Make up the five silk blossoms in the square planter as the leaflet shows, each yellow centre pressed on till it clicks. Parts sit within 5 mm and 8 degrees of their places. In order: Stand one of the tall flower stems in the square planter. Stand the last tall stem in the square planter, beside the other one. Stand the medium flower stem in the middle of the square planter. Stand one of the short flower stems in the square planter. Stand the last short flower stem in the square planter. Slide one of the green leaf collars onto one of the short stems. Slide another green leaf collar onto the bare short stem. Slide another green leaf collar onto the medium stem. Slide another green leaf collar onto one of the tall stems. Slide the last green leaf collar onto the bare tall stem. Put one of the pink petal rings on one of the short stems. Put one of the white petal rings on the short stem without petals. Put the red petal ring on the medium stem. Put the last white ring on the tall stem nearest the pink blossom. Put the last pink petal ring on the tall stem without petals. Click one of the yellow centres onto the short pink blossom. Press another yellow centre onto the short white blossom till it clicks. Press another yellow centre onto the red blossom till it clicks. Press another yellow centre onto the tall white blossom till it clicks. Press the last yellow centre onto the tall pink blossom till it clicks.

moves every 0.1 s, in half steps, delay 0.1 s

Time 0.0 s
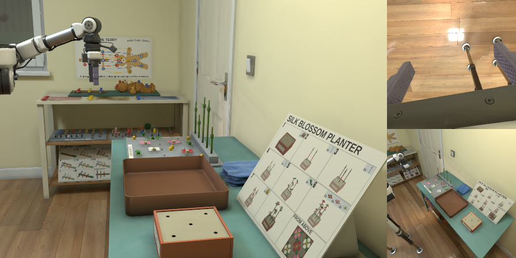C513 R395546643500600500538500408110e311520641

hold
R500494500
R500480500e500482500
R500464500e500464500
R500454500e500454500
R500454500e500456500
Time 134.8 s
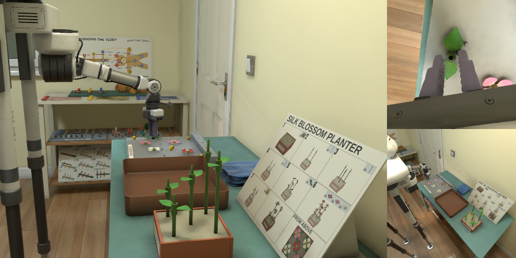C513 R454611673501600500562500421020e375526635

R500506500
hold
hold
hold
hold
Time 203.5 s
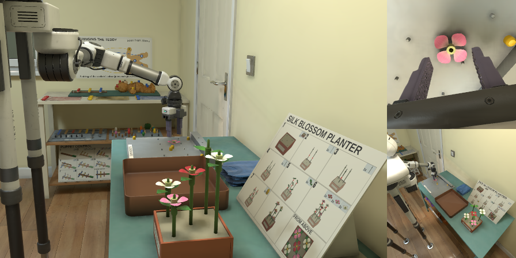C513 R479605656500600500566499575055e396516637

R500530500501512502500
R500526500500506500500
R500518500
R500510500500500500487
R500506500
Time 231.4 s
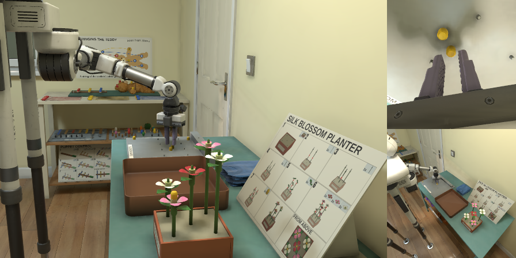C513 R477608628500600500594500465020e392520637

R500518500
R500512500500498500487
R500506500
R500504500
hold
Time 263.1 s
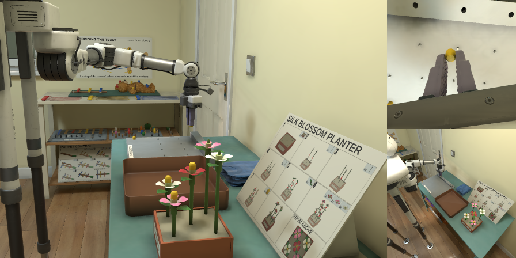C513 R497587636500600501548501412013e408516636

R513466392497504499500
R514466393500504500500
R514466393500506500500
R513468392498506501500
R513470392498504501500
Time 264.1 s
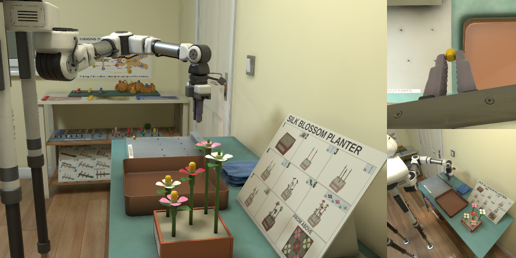C513 R504569577499600501539501408013e429504628

R515472391498506501500
R513474392498506501500
R513474392499504498500
R512474390499504498500
R512476390500506500500
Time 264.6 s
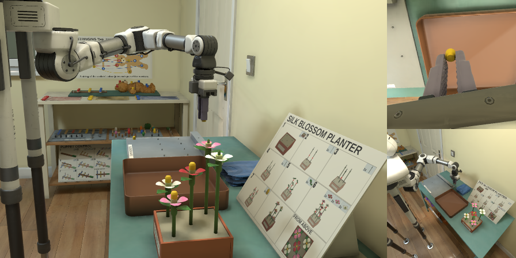C513 R508561547500600500535500406013e447499617

R512476390500506500500
R512478390
R512478390497504499500
R512480390497506499500
R512480390500506500500
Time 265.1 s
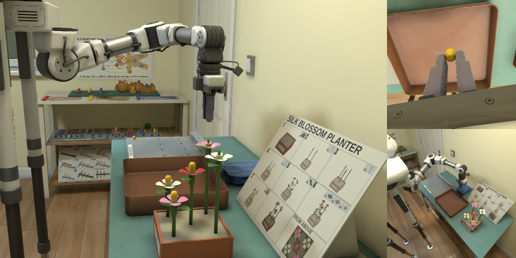C513 R511555518499600500531500405013e464496597

R512482388500506500500
R512482388
R510484389499504498500
R510486389499506498500
R512488388499506498500
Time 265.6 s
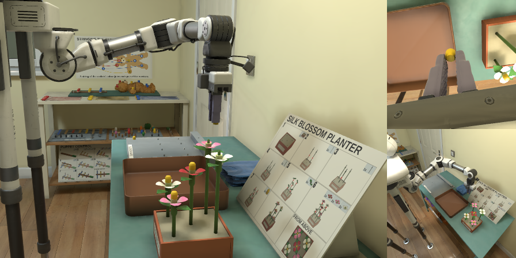C513 R514551487499600500526501404013e477494572

R512492388499504498500
R509494387499504498500
R507496388500506500500
R507500388498506501500
R505506393497504499500
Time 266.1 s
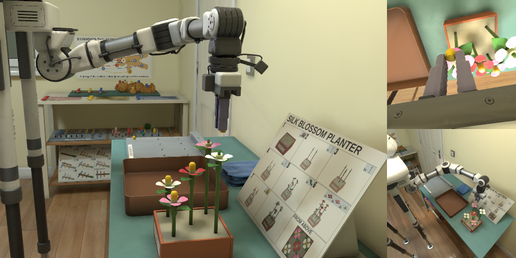C513 R516549457498600501522501402013e480496542

R505510405499504498500
R504510430
R503508453
R501506477
hold
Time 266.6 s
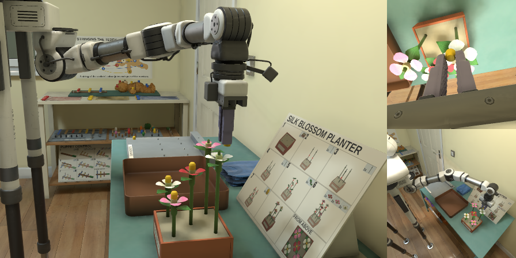C513 R517551437499600500519501402013e477500517

R502500499
hold
R500500500
hold
R498500501
R488502495
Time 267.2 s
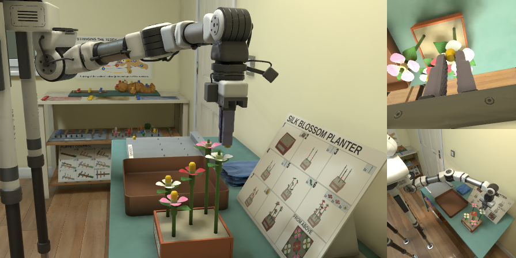C513 R517551437499600500519500402013e476500516

R478504489
R479504491
R486504494
R494504497
R497506499
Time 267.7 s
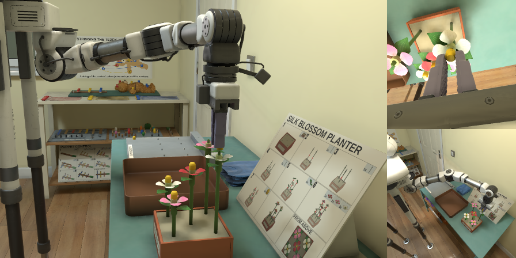C513 R513552435499600500519500402013e476500517

R500510500
R500512500
R500508500
hold
hold
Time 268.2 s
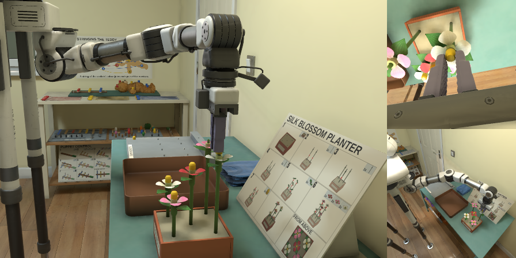C513 R513554435499600500519500402013e477501517

R500504500
R500510500
R500510500
R500508500
hold
hold
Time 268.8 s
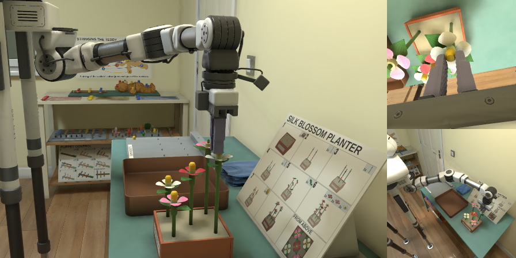C513 R513555435499600500519500402013e477501517

R500506500
R500502500
R500496500
R502492499
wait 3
R500504500
R500508500500500500515
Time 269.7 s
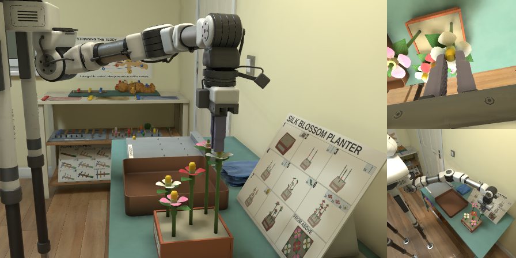C513 R513554435499600500519500402013e477501517

R500508500500500500507
hold
hold
hold
hold
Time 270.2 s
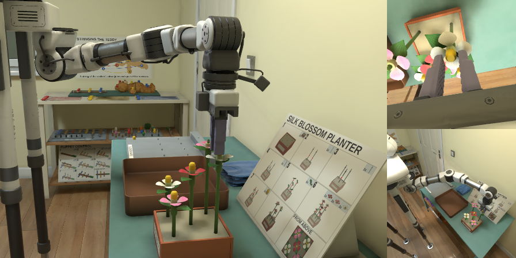C513 R513555435499600500519500402020e477502517

hold
R498482501
R497466506500498500500
R492464527500496500500
R484472551500496500500
R477482577500494500500
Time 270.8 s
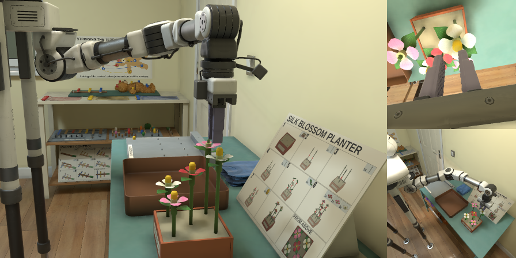C513 R511549438499600500521500402020e477499520

R469494597500492500500
R466504608501490502500
R464508609501490502500
R466512608501490502500e489484614
R465514606501492502500
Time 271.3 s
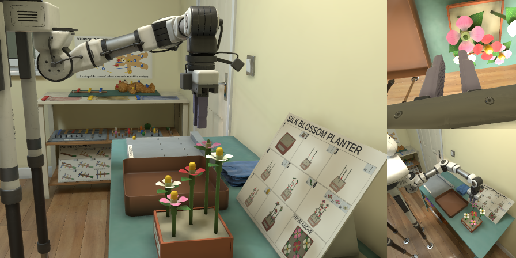C513 R503549465500600500529500404020e480494549

R465516606501492502500
R465518606501490502500
R466518608501490502500
R466518608501490502500
R465522606501490502500
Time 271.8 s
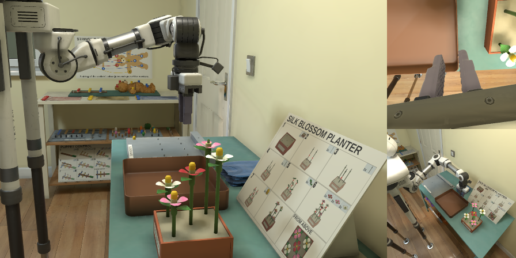C513 R494553494500600500537500407020e473492578

R465522606501492502500
R465522606501492502500
R465522606500490500500
R465524606500490500500
R466524603501492502500
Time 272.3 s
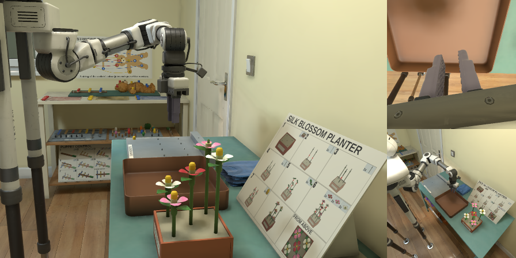C513 R485559522500600500545500411020e457494605

R466524603501492502500
R464524604501490502500
R464524604500490500500
R464524604500492500500
R464526604503492501500
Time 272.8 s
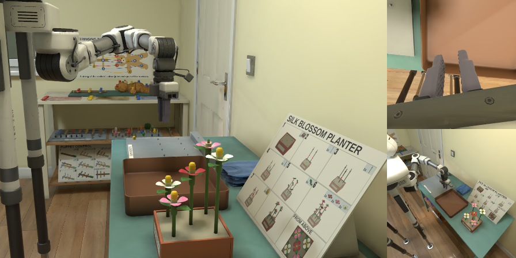C513 R475565551500600499552499415020e431499626

R466528603503490501500
R466526603501490502500
R463526603500490500500
R464528604500492500500
R463528603501492502500
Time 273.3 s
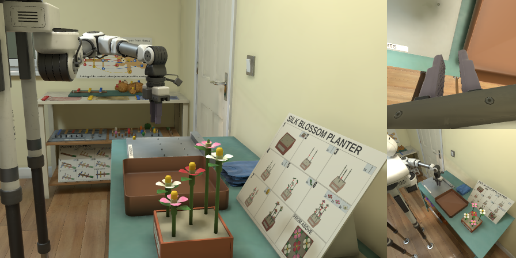C513 R466572579500600499559499419020e399505636

R465528602503490501500
R465528602502490499500
R463528603500492500500
R463530603500492500500
R463530603502490499500
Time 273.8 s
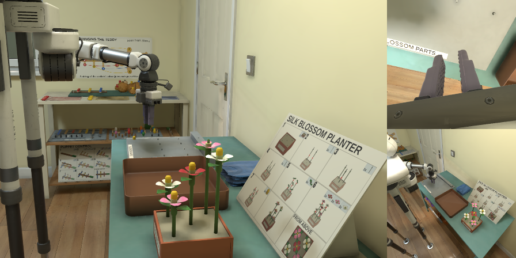C513 R456580607500600499565499424020e373509634

R463530603503490501500
R462530601501490502500
R462532601500490500500
R462534601502492499500
R462534601502492499500
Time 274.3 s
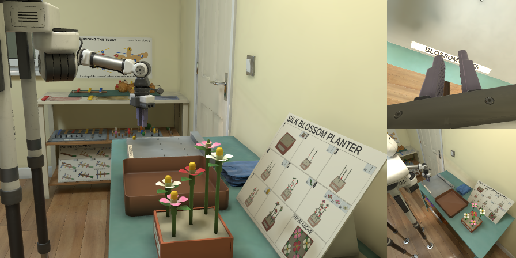C513 R446589634500600499572499431020e358513630

R461534599501490502500e483522493
R460534597501490502500e487526496
R461534590502492499500
R464532582502494499500
R472528560
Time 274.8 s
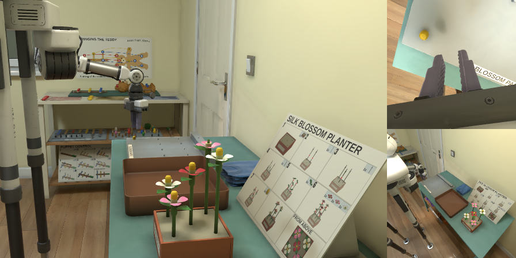C513 R436598660500600499577499437020e354519628

R484518538
R492510520
R497502508
R501500502500498500500
R500500500
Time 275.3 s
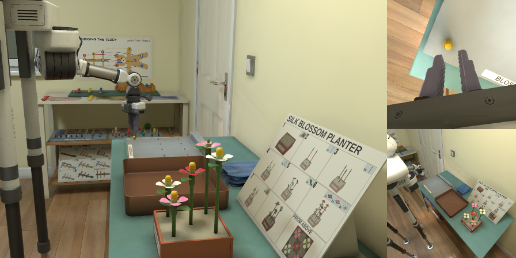C513 R432602668500600499578499437020e354522628

hold
hold
R501506502
R500516504503500501500
R501526506
R501530506
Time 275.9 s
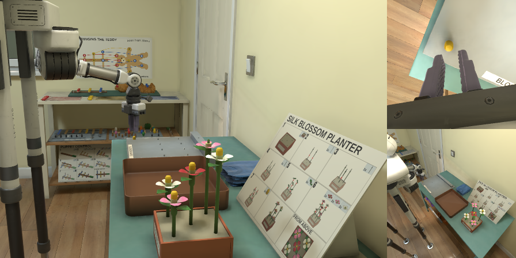C513 R432604668500600500578500438020e355522628

R500530504
R499526503
R500518500
R500512500500500500487
hold
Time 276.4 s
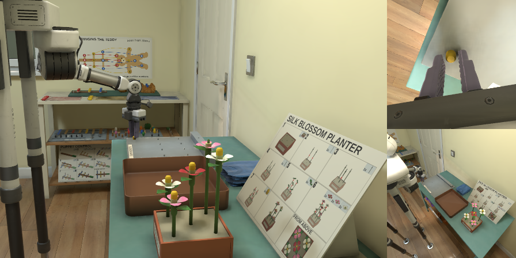C513 R432611669500600500578500438020e356526629

R500504500
hold
hold
hold
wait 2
R500490500
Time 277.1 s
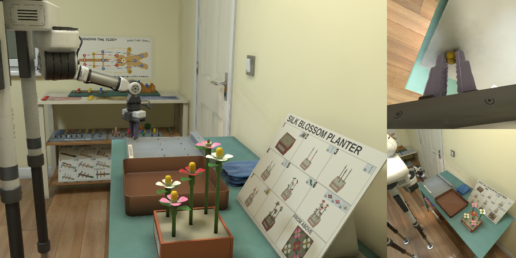C513 R432611669500600500578500438013e356526629

R500476500
R502458495
R503448489
R504454487
R502468487
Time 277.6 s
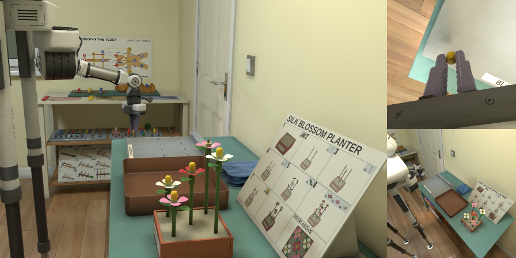C513 R433602668500600500578500438013e355522628

R503484492
R501494497
hold
hold
R507490483500502500500
R516478465500504500500
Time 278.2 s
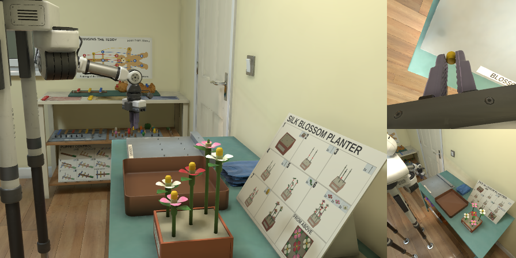C513 R433599666500600500578500438013e354519628

R522466443500508500500e495484498
R530458423500508500500e496478497
R534454410500510500500e503476501
R536454405498510501500
R540454403498510501500
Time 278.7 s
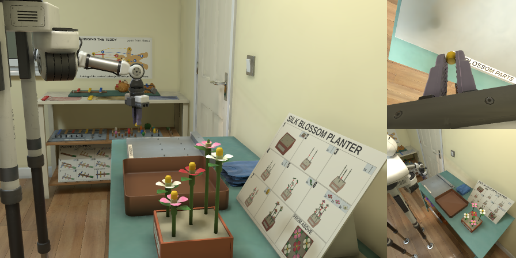C513 R440590649500600501574501433013e354514628

R539460401498510501500
R538460399500510500500
R539462398499510498500
R539464398497510499500
R540464400498510501500
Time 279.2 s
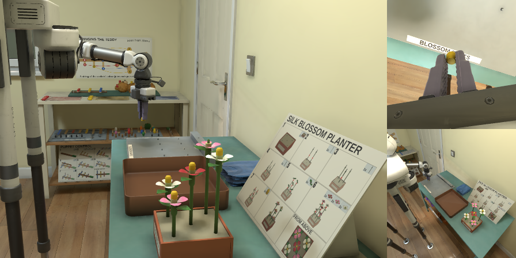C513 R450578622500600501567501426013e361507630

R539466401498512501500
R539468398498512501500
R539468398500510500500
R539470398500510500500
R539472398497510499500
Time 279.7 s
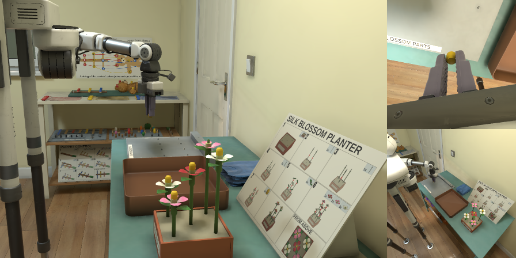C513 R460569595499600501560501420013e381501635

R540472396497510499500
R540472396500510500500
R540474396500510500500
R541474397499510498500
R539476398497510499500
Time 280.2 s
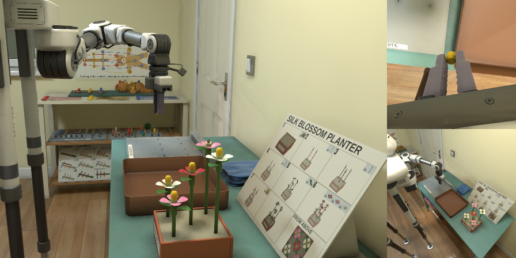C513 R471561567499600501552502414013e411494632

R539476396498510501500
R540478396500512500500
R542480395499512498500
R540480396497510499500
R540480396497510499500e591506428
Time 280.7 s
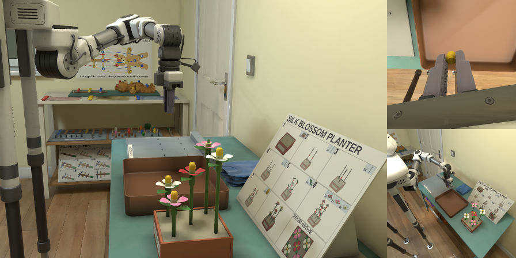C513 R482555539499600501543501410013e441489618

R540482396500510500500e593522420
R540484396500510500500e584516415
R540486396499510498500
R540488396499510498500
R542488395499510498500
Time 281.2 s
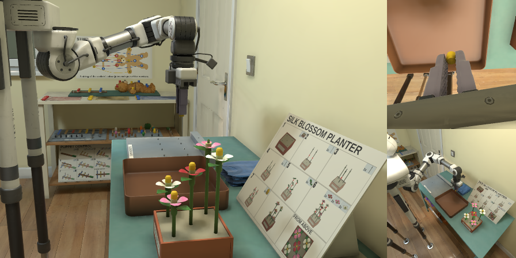C513 R493550510499600501534501406013e464491595

R542490395499510498500
R542494395499510498500
R542496395499510498500
R540500396499510498500
R539504401499510498500
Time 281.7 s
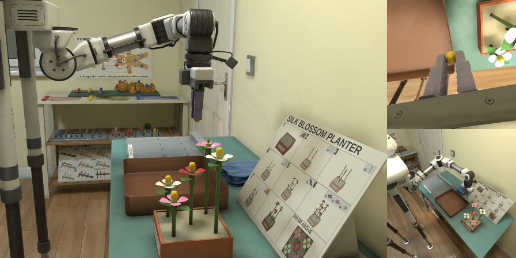C513 R503548481499600501525501403013e477492567

R537508411499510498500
R529508435
R519508459
R512504480
R505502493
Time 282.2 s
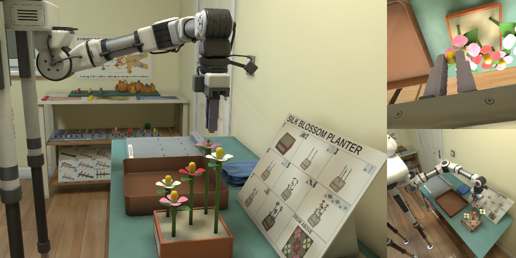C513 R511550461499600501519501402013e481495545

hold
hold
hold
hold
R495504494
R486508487
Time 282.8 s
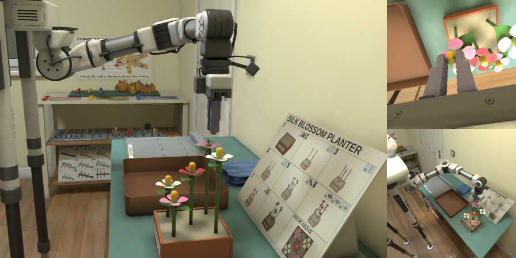C513 R512550460500600501519501402013e481495544

R486508487
R491506491
R495508496
R497508499
R500510500
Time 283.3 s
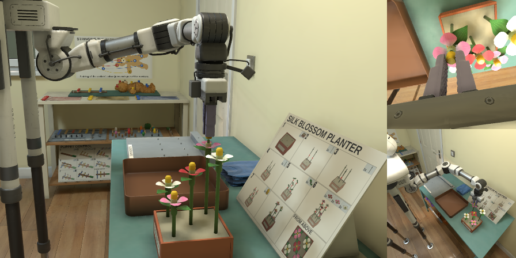C513 R509552457500600501519501402013e481496542

R501510502
R500508500
hold
hold
hold
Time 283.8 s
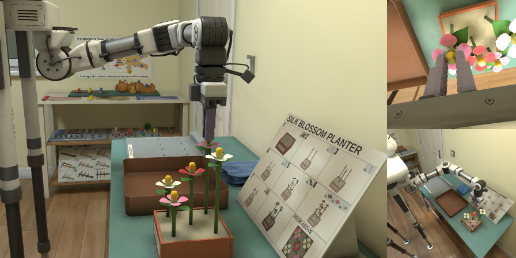C513 R509554457500600501519501402013e481497542

R500504500
R500510500
R500510500
R501508502
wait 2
R500504500
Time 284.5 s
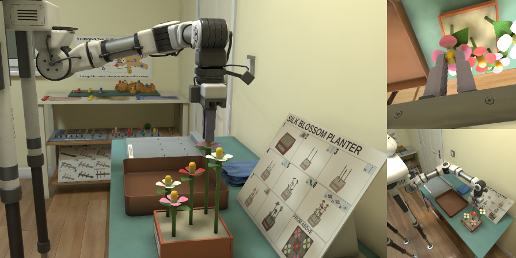C513 R509555457500600501519501402013e481497542

R500500500
R500496500
R500492500
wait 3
R500504500
R500506500500500500515
